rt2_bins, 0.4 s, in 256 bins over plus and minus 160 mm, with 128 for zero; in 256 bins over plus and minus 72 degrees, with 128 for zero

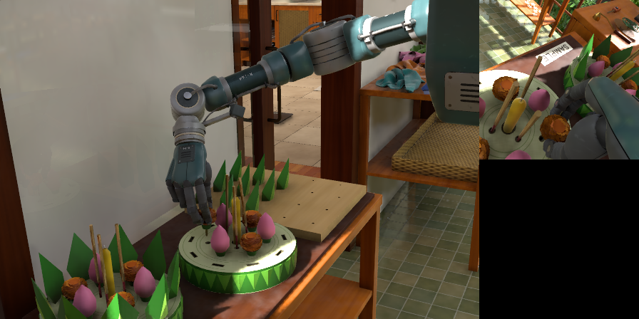R 520 70 120, -16 -6 -98, -34 94 0, 28, tips 15 25 124, 24 68 126, 6 68 125, -10 41 61, -22 40 55. Base. Camera -67 937 601, 47 -81 -34, -87 -49 -4

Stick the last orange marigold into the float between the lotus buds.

0 128 128 109 128 128 128 218 128 128 128 128 128 128 128 128 128 128 128 128 128 128 128 128 128 128
